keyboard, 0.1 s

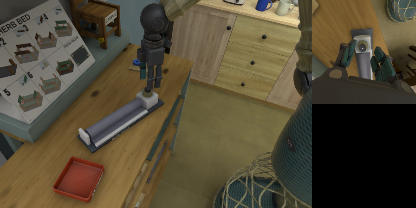R 20 551 670, 0 100 -1, 41 -1 -91, 52. Camera 686, 5 71 70, 100 -8 0

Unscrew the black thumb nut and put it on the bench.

> a1 f5 x13
